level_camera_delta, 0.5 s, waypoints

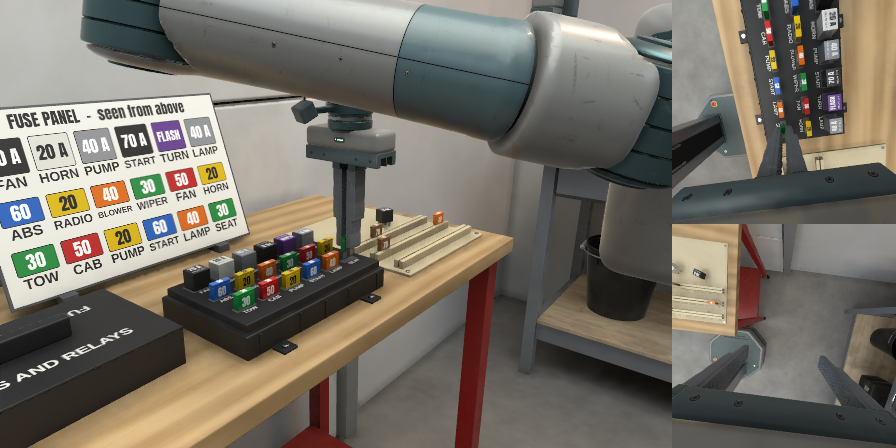R 451 57 1205, 0 100 0, 65 0 76, 128. L 20 272 775, 0 100 0, -77 0 63, 7. Base. Camera 1212, 0 31 95, 100 -1 0

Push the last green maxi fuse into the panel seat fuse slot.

R500500500500500500500 L500517501500500500493 B500500500
